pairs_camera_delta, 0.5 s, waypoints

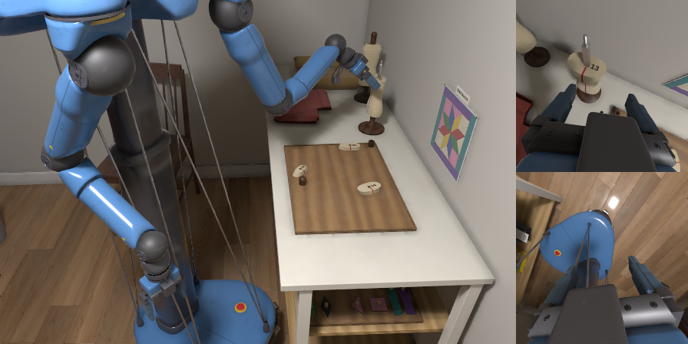R -255 365 1136, 3 81 58, -71 42 -56, 94. L 427 -349 1567, 69 44 57, 30 55 -78, 93. Base. Camera 1683, -3 -81 -58

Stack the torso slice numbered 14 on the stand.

R: position x=+1 y=+1 z=+0 rotation rx=+0.1 ry=+0.0 rz=+0.0 | L: position x=-12 y=+122 z=-72 rotation rx=-0.6 ry=-25.1 rz=-17.9 | base forward=+0 left=+0 turn_left=+0.0
